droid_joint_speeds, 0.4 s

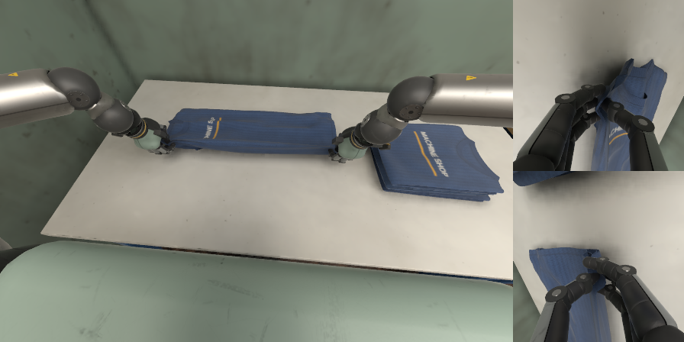R joints 112 49 -123 123 -61 -20 -21, 537 -237 849, 42 0 -91, -91 0 -42, 0, tips 0 -7 143, 23 -12 140, 0 10 149, -23 -2 144. L joints 114 72 -123 123 -61 -17 -44, 518 359 850, 41 0 -91, 91 0 41, 2, tips 0 12 145, 23 1 146, 0 -7 147, -23 0 144. Torso joints 643. Base. Head 5 58. Camera 123 7 1355, 52 5 -85, 9 -100 0

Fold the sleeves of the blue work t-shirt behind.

[-0.05, 0.05, -0.03, 0.14, 0.00, -0.13, 0.06, 1.00, 0.000, 0.000, 0.000, 0.000, 0.000, 0.000, 0.000, 0.000, 0.000, 0.000, 0.000, 0.000, -0.05, 0.11, -0.02, 0.13, 0.02, -0.11, -0.01, 1.00, 0.000, 0.000, 0.000, 0.000, 0.000, 0.000, 0.000, 0.000, 0.000, 0.000, 0.000, 0.000, 0.000, 0.000, 0.000, 0.000, 0.00, 0.00]
